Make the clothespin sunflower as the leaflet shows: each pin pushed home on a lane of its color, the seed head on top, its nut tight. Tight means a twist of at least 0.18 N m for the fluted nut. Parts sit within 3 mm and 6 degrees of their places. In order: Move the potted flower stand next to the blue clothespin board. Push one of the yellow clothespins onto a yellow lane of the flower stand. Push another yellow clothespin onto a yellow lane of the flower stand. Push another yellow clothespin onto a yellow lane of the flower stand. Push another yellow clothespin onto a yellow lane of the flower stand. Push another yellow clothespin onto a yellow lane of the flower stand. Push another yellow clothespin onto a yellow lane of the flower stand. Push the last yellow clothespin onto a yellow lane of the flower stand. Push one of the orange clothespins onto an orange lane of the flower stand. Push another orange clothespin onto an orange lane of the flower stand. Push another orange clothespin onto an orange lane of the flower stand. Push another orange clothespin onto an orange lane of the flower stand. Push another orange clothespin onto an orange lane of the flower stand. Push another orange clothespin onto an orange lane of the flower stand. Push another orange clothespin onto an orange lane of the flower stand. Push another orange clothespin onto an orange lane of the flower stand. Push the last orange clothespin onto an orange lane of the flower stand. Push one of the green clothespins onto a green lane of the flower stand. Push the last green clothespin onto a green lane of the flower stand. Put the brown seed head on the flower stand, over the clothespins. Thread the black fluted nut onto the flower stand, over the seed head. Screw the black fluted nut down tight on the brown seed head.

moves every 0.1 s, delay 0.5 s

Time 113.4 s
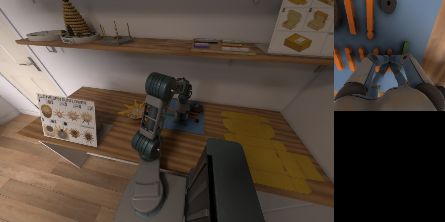C544 R527658397500600500418500442005t500489658i512500658m500513658r486500658e493557344 E422544

R495479498500501500500
R481467495500506500500t500511494i486500492m500483491r514500492
R466462491500512500500t500512494i485500491r515500492
R453464487500522500500
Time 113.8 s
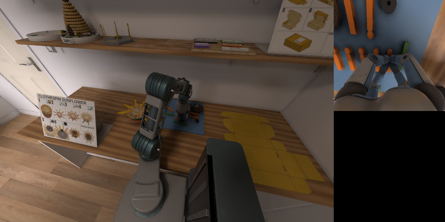C544 R527658397500600500418500442004t500490658i512500658m500513659r486500658e493557344 E422544

R446470485500531500500t500513493i483500490m500481489r517500491
R441477484499535501500t500514492i481500489m500479488r519500489
R438483483499536501500i480500488m500478487r520500489
R437488483499537501500
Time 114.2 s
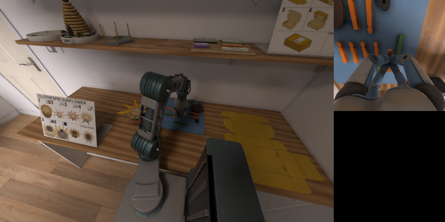C544 R521648396500600501415500447004t500490658i512500658m500513659r486500658e489554340 E422544

R437491482500537501500
R437494482500537501500
R436496483500536501500
R436497483500536501500
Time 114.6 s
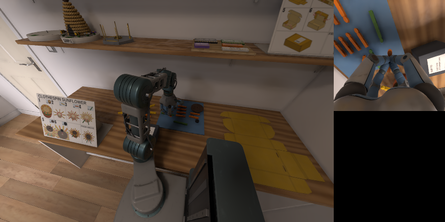C544 R498636390500600501401500490004t500490658i512500658m500513659r486500658e473550327 E422544

R437497482500536501500
R439497483500533501500
R442500484500529501500
R453508487500519501500
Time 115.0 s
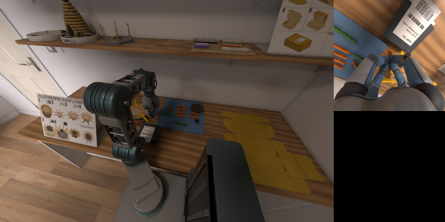C544 R471632382500600502410500544004t500490658i512500658m500513659r486500658e458549314 E422544

R466515491500509501500
R482519496500503501500
R493519498
R498512499
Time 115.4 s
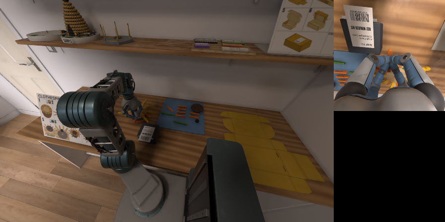C544 R444631375501600502443499582004t500490658i512500658m500513659r486500658e448549304 E422544

R500504500
Rt500511494i486500492m500483491r514500492
hold
Rt500510495i487500493m500485492r513500493
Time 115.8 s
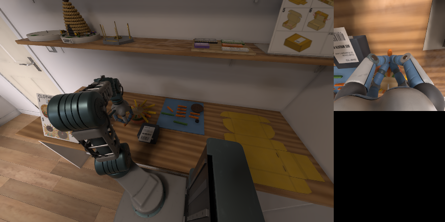C544 R431638371501600502454499589004t500490658i512500658m500513659r486500658e444549303 E422544

R501500502499501500500t500509495i489500494m500487493r511500494
R502500504499501499500t500508496i490500495m500488494r510500495
R502500506t500507497i492500496m500489495r508500496
R503500508m500490495
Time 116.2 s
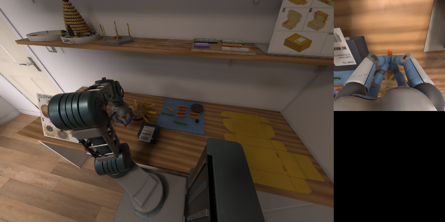C544 R431640371501600502454498589004t500490658i512500658m500513659r486500658e443549303 E422544

R504500510t500506497i493500496r507500496
R504500512m500491496r507500497
R504500513i494500497
R505500512m500492496r506500497
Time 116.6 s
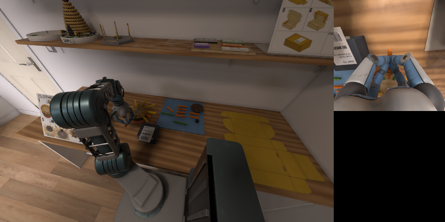C544 R432640372501600501455500589004t500490658i512500658m500513659r486500658e443549305 E422544

R505500511
R504500509
R502500507501500500500
R501500504
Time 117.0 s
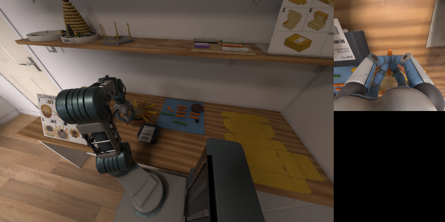C544 R433640377502600501455500589004t500490658i512500658m500513659r486500658e443550309 E422544

R501499501
hold
hold
Ri493500497m500491496r507500497
